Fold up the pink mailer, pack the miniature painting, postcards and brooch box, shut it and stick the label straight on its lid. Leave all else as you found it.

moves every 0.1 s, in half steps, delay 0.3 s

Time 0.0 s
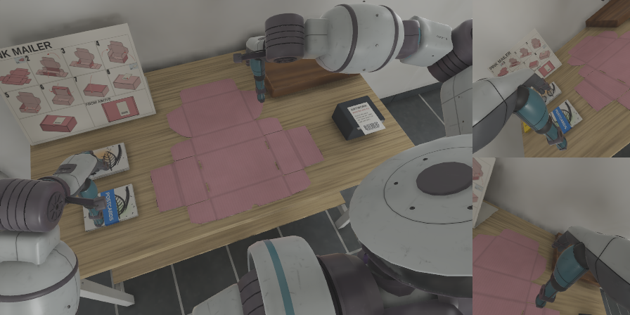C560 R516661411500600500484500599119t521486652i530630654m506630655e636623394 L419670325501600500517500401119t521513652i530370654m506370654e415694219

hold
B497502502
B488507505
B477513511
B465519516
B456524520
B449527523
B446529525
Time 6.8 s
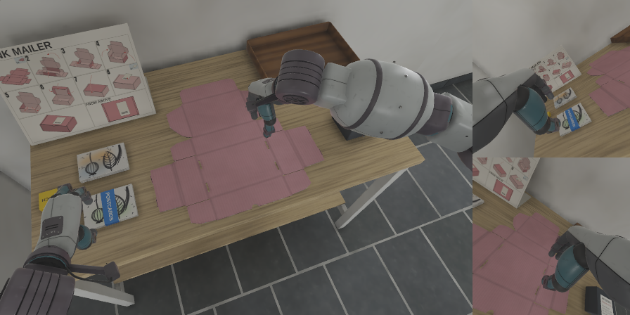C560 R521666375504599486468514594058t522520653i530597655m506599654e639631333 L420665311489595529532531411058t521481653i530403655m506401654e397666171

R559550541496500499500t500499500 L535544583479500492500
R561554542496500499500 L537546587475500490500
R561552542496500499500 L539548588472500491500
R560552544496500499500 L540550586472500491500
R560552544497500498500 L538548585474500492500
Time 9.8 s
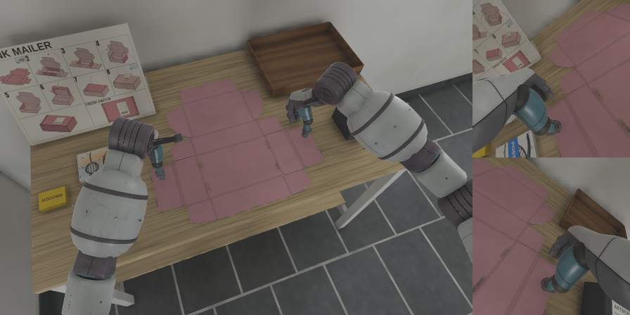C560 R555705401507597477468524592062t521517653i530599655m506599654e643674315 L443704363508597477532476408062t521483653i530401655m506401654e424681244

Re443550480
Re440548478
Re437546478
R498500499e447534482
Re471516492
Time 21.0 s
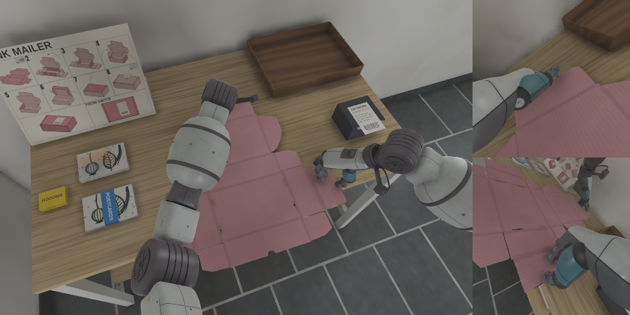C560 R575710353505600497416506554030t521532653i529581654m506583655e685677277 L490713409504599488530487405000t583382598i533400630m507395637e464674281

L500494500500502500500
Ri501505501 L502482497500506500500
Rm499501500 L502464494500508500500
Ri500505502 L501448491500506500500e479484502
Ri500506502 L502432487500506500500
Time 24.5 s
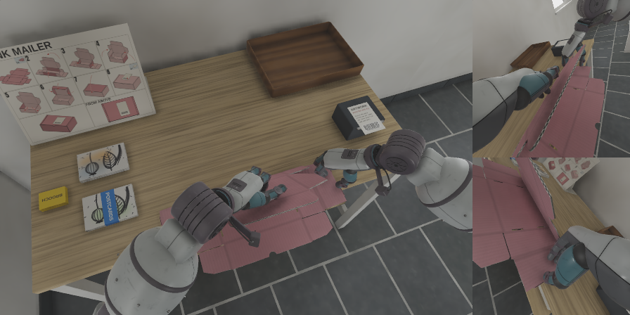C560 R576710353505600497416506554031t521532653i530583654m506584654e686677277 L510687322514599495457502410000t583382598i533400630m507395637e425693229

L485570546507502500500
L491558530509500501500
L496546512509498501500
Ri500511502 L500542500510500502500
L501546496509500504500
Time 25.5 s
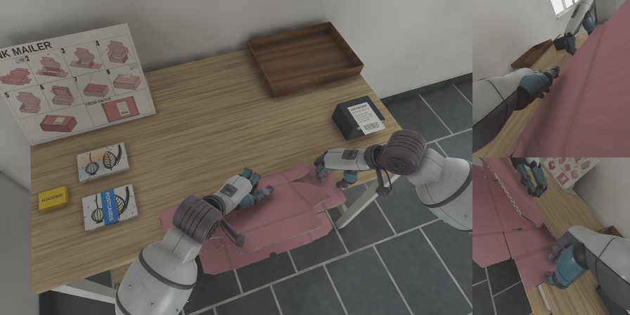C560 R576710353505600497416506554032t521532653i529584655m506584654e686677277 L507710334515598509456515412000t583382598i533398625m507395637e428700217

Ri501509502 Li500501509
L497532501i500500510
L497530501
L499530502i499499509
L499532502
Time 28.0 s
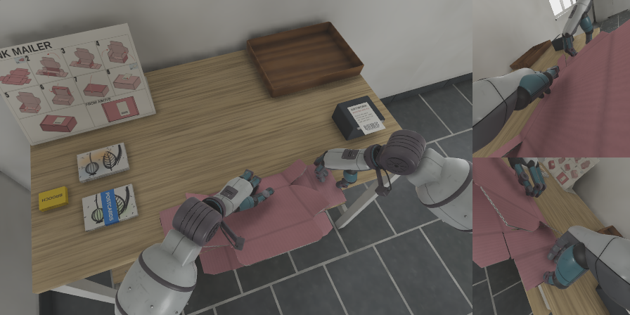C560 R576710353505600497416506554032t521532653i530584654m506584654e686677277 L507710333515598509455515412000t583382598i533400629m507395637e428700216

L496502509485498504500
Ri500506502 L496480509479498502500
L505452493480498501500i500498502
L511434474486498503500i501501500
L515424457i501504499
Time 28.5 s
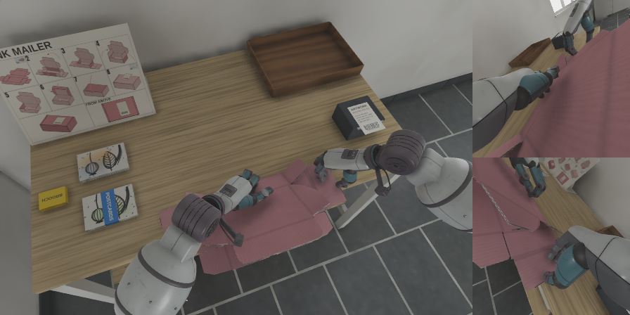C560 R576710353505600497416506554031t521532653i531583654m506584654e686677277 L506708333515599502455508411000t583382598i531391634m507395637e428699220

L517418451496498502500i501505498
Ri500508502 L514416456496496502500i501506498
L511412466496496502500i501505498
L509408480496494502500i501504498
L506406492498492503500
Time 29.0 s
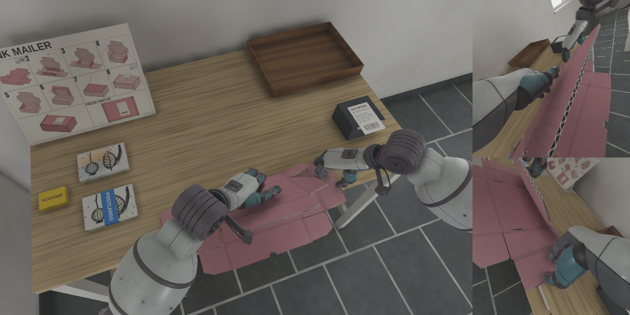C560 R576710353505600497416506554031t521532653i530583654m506584654e686677277 L510688322514599496457502410000t583382598i532395632m507395637e425693228

Ri500509502 L500408514502492504500
L494414533504490505500i500501499
L490422549508490506500
L487430561512490508500
L482450575512488508500
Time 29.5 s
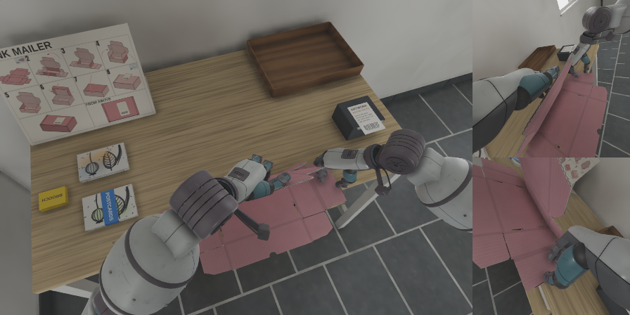C560 R576710353505600497416506554031t521532653i530583655m506584654e685677277 L510662322511599498464502407000t583382598i533399630m507395637e426682245

R501516498 L478468584513488506500
R501496496 L480484581509488504500
R498472492498500499500i501509501 L480490571507490505500
R485458487500500510500i501503500 L480472554505492503500
R472460478500502522500i500495498 L478452531
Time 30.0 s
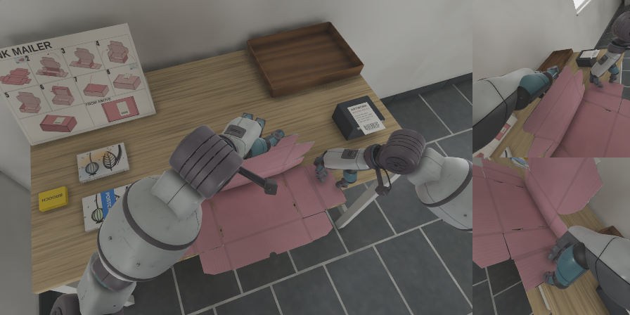C560 R576710353506600496416507554033t521532653i530588656m506584654e686676277 L505650342505600508474509404000t583382598i533400630m507395637e428672258

R460470470499502529500i500493498 L480448498502508501500
R453474470499502536500i499494499 L482462470500518500500
R450476470498502538500i500497500 L485476448500526500500
R451478469498504538500 L488488436499532502500
R452480467501502537500i500499500e488548448 L489494432499534502500
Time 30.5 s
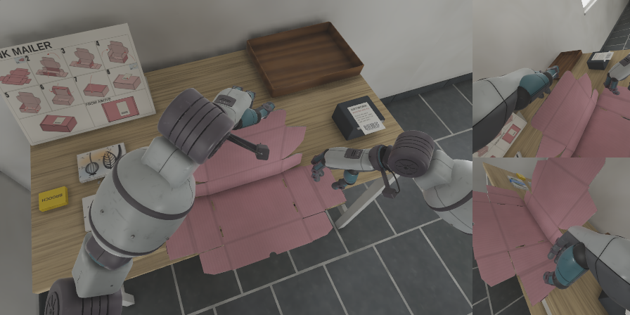C560 R567700347485599496417489555032t521532653i530585654m506584654e687679273 L500639346503599510471510405000t583382598i533400630m507395637e426665262

R456482462505500535500 L489496432497534501500
R463484455509498533500 L489504442496532502500
R471484451513494531500 L490516454497532505500
R480488445518490527500 L491534472499532509500
R485492441523488526500 L491550489499532512500
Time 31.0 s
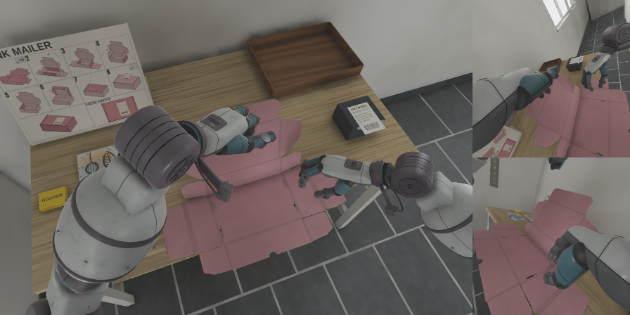C560 R554693337454589499425462554032t521532653i530584655m506584654e685689259 L497637329504600509444510418000t583382598i533400630m507395637e419666253

R488494436525488524500 L488560499500530514500
R490494434526486523500e506512421 L489562502500530514500
R490492434528486522500e497518420 L489562502501530513500
R491494435527486524500e483528415 L487562501503530514500
R491494435526486523500 L487562501503530514500
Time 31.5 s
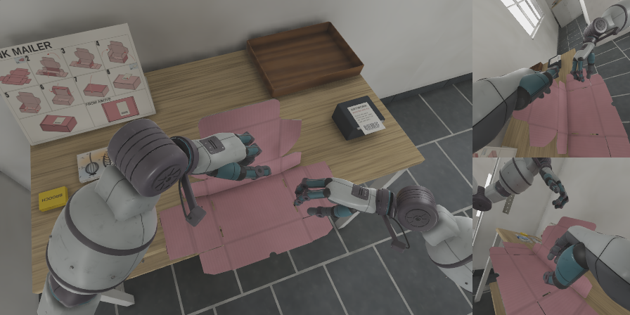C560 R549690322434575510432436536032t521532653i530584655m506584654e687693239 L494650326496600509422502438000t583382598i533400630m507395637e416670246

R491494440524488522500 L490556500503528514500
R495496462515492513500 L494534501502518508500
R496500488507496505500 L497512501
hold
hold
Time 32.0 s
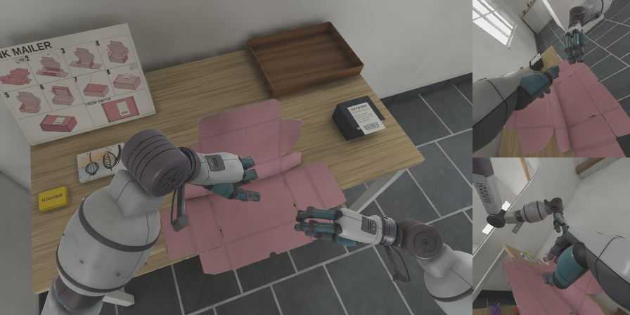C560 R547687307421558519444419514032t521532653i530584655m506584654e680702217 L491664326487598513409494459000t583382598i533400630m507395637e415673241

R500500500
hold
R499500497 L499498497
R499500497
hold
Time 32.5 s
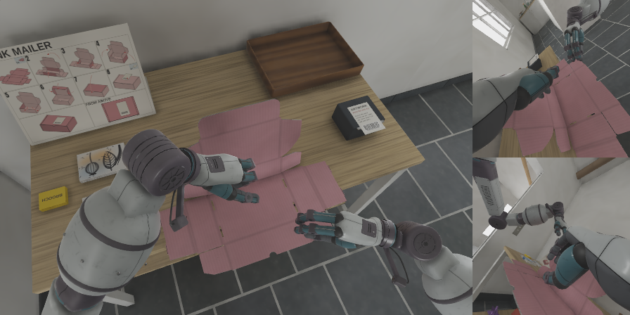C560 R547687307420558518444418513032t521532653i530584655m506584654e679703217 L491664326487598513409493459000t583382598i533400630m507395637e415673241

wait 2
Lt509511507i499497508m500499502
Lt514545530i498488520m500496506
Lt494583549i498472521m500485513
Lt448608548i497476514m499482513
Lt434590528i498486505m499482510
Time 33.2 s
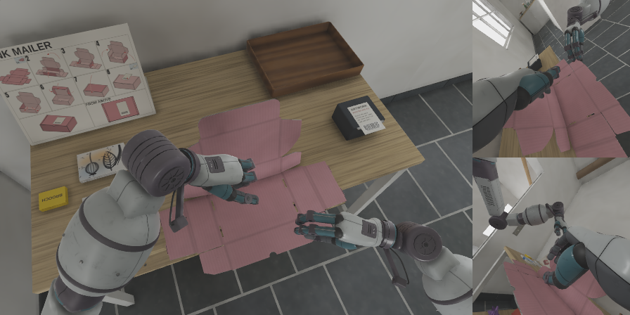C560 R546687306421558518443418513032t521532653i530584655m506584654e679703217 L491664326487598513409494459000t592394607i532395639m507393640e415673241

Lt445550509
Lt475526497i500500501m500494502
Lt488511497
Lt492507498
R503514495499500504500 L500510500t494495500i500502500m500505500
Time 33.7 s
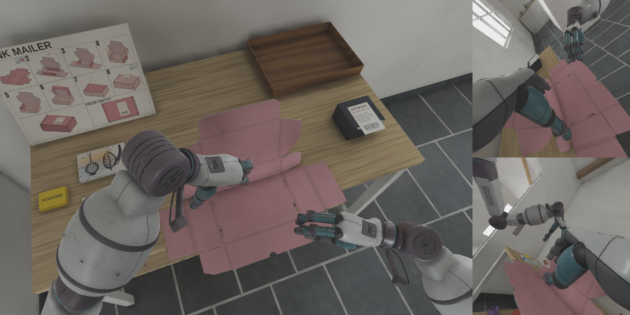C560 R546687306421558518443418513032t521532653i530584655m506584654e679703217 L491664326487598513409494459116t530507654i530370654m506371654e415673241

R509542487500498510500 L498530499t497490501i500505501m500509500
R514562480503498514500 L499546497499498502500t499488501i500508500m500512500
R515566479503498514500 L499546497t499489500i500507499m500512500
R513562482502498511500 L499544497t499489500m500511500
R509554487502498508500e466512462 L498546499t499495500i500505499m500505500
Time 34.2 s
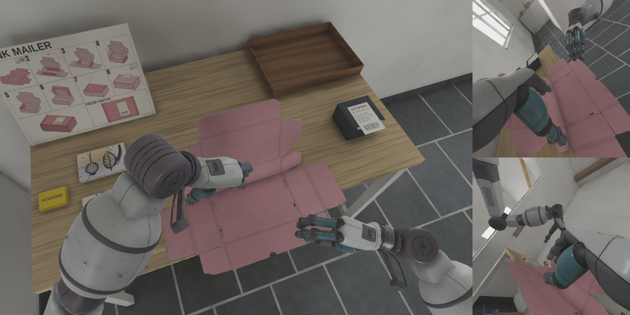C560 R548695304417553518449415512032t521532653i530584655m506584654e672707206 L491670326487598513409493459105t522504653i530379656m506378654e415675238

R503546492 L499546497501498498500t500495500i500504500m500505500e507526473
R499538497 L499546497t500498500i500505500m500504500
R500532500 L499546497i500505500
R499528502 L498546499t500498500i500501500m500501500
R496526502 L502554501t501489500i500506500m500503500
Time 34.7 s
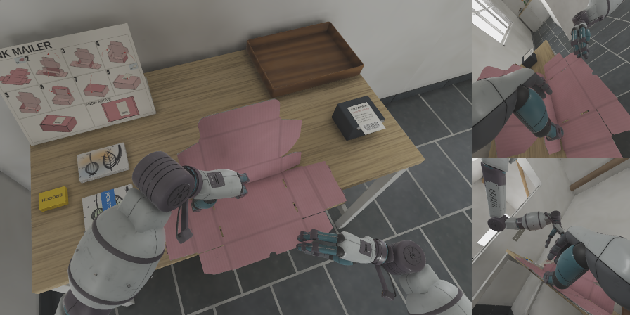C560 R550708301413547518454412510032t521532653i530584655m506584654e663711195 L490682325487598513410493457085t521493653i530388655m506389654e416682231

R494522505 L504566508t500499500i500501500m500501500
R492516509500500500500 L505574513500498500500t500502500
R486508513 L509578516i500499500
R484504516 L508568513
R484502516 L503548507
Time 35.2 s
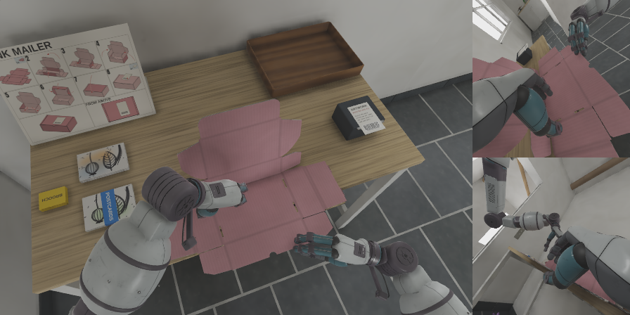C560 R549714302413547518454412510032t521532653i530584655m506584654e659713195 L491698326487598512410493457077t521490653i530392655m506392654e418687225

R483500515 L500532500
R481498516 L501530498
R486498513 L500524500
L498524499
Li502498500
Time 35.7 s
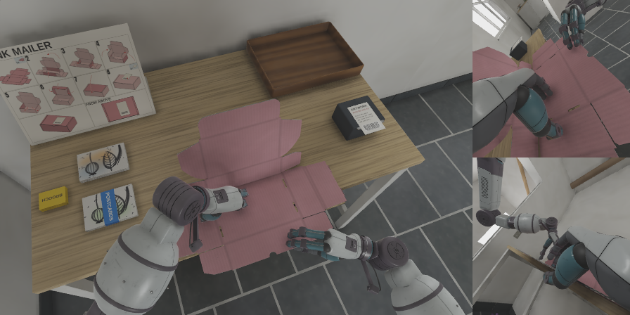C560 R544715306413547517454412510032t521532653i530584655m506584654e656716200 L492710328487598513410494457080t521492653i529393654m506392654e421691222

L497522501
Li503497501
hold
R499502504 Li503497501
R500502507 Li503496501
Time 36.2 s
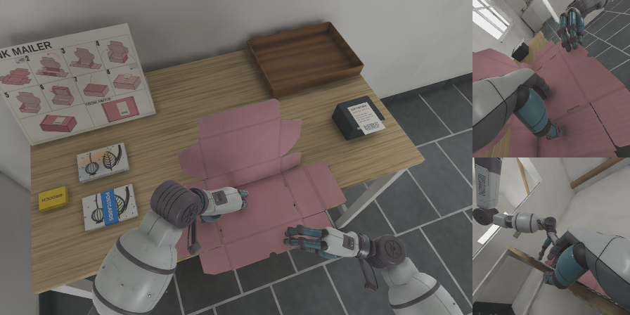C560 R543715306413547518454412510032t521532653i530584655m506584654e656716201 L492710328490598514410497457080t521493653i529393654m506392654e420692220

hold
R499502504
hold
Li503495500
R499496502
R495470507498502492500e532486520
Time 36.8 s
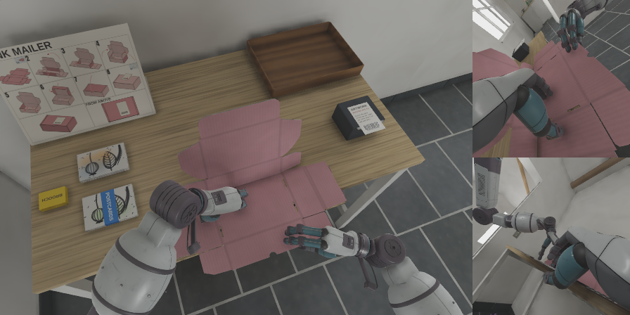C560 R543715307413547518454412510032t521532653i530584655m506584654e656716201 L492710328490598514410497456080t521493653i529393655m506392654e420692220

R489442512496504485500e562474548 Li503495500
R485430521494506477500 Li503495500
R482436529493508471500t499503500
R478444538494508469500 Li503494500
R478456546492506470500t499506499e547456632
R474470555492508470500t499510499e497488613
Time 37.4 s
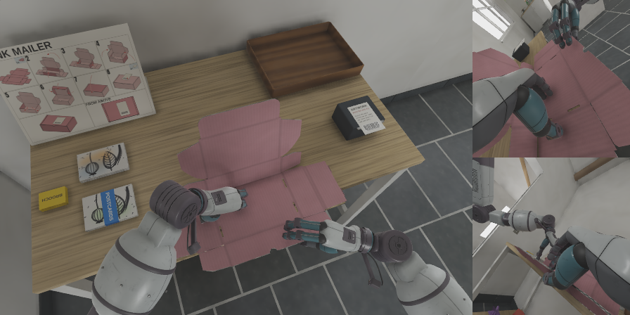C560 R541704310421559519443419514035t522528653i530584655m506584654e673708218 L492710328490598514410497456080t521493653i530393654m506392654e420692220

R473484564492510470500t498511498e461514595 Li503495501
R472500568493512475500t498512498
R476514566493514483500t497509498i500502500m500502500 Li504496501
R486510534t496504498i500506500m500505500
R496494495501502498500t495498499i500509500m500509500 Li505499500
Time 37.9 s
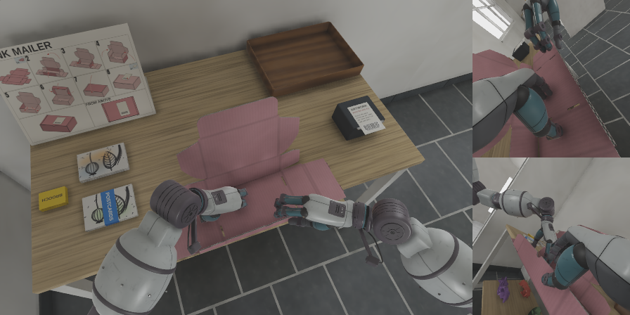C560 R535696323442579519425439524035t523528654i530584655m506584654e672705247 L492710328489598515410497456082t521493653i529389654m506392654e420692220

R502492477501504496500t495492499i500510500m500509500
R499498480494512488500t496491500m500507500 Li505500500
R495502487491518484500t497490500 Li505501501
R492504490491522482500t498492500
R494504491491522482500 Li505502501
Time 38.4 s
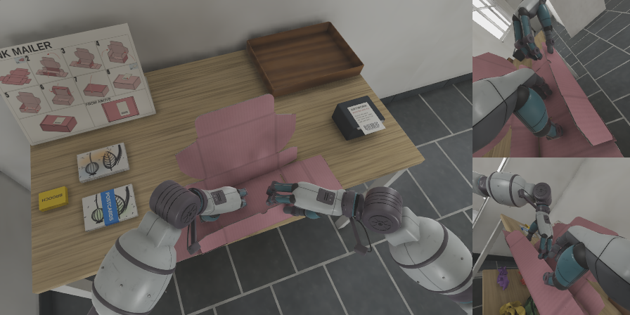C560 R533696326450584520422446532045t521528652i530594655m506593654e666709249 L492710328490598515410497456082t521493653i529389654m506392654e420692220

R494506491488522482500t500496500
R495508497486522481500t500494500i500504500m500504500
R493508503486524481500t501491500i500507500m500507500 Li505503501
R491512506485524483500t501491500i500508500m500508500e432522524
R492514509485524483500t501494500i500505500m500505500e430520527 Li505503501
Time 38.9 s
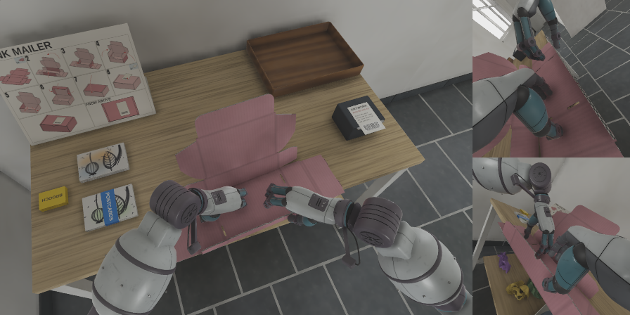C560 R533697323468593520423462552059t519517653i530596655m506596654e652716250 L492710329490598515411497455082t521493653i529389655m506392654e421692220

R493514510484526481500t501497500 Li505504500
R493514510484526481500t501499501i500502500m500502500
R491516513483526483500t501497500i500505500m500505500
R490516515481524482500t501498501 Li505505501
R489516516480524484500
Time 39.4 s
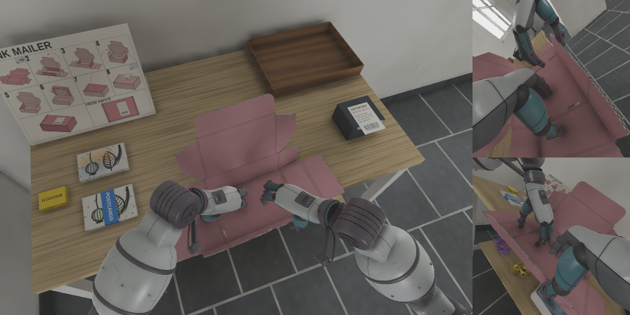C560 R532700324487599511434483573077t520507653i530604655m506604654e634721257 L492710329490598515411497455082t521493653i530390654m506392654e421692220

R489516519480524486500
R491518516484518489500t501503500
R492522512490512490500t501504500 Li505506501
R494528508495508494500t501505500
R499532504
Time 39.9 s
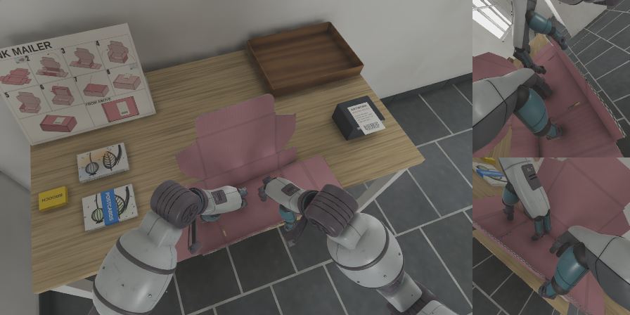C560 R530704327502600494451506587085t521503653i530608655m506609654e618721265 L492710329490598515411497455082t521493653i530390654m506392654e421692220

R501532503t500504500 Li504507501
R502532501
R502534501t500503500
hold
hold
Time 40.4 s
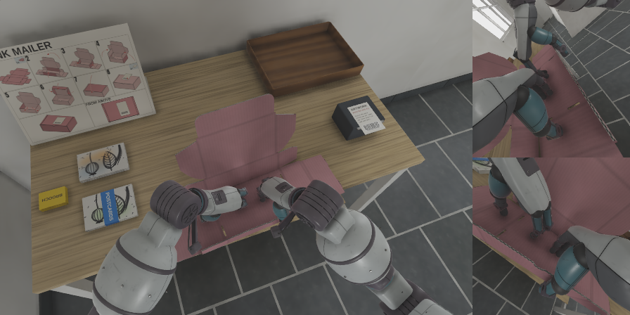C560 R529709328503600492456508589080t522507653i530607654m506608654e618722263 L492710328490598515411497455081t521493653i531391655m506392654e421692220

Ri500502501m500501501
R501528503t499501500 Li502505500
R501516503
R499504504t499500500i500503500
R496504509
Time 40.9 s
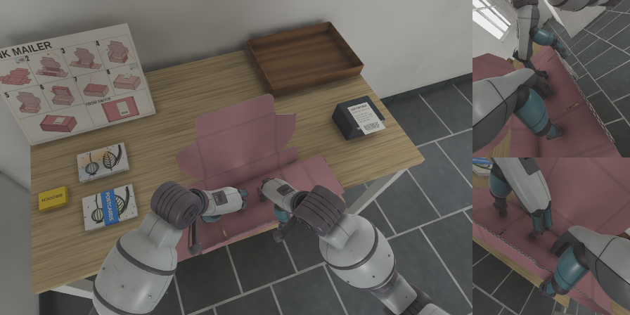C560 R529710328502600495456505589079t522509653i530607654m506608654e620722262 L492710328490598515410497456080t521493653i531392655m506392654e421692220

R495510511 Li501504501
R496522509
R498530506t500500501m499502501
R499532504i500506500m499503501 Li501504501
R499532504m499504501
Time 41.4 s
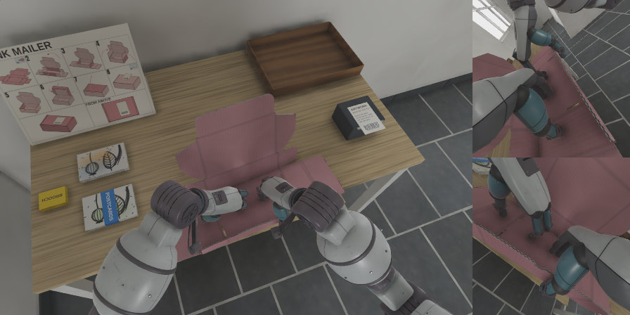C560 R529709329503600493456508589078t521508653i530606655m506607654e618722264 L492710328490598514410497456080t521493653i531392654m506392654e421692220

Ri500508500m499505501
Rt500501500
Ri500509500m500506501 L496520502
Ri500510500m500507501 L492498502
L488474499495500507500t500499500i501503500m500501500
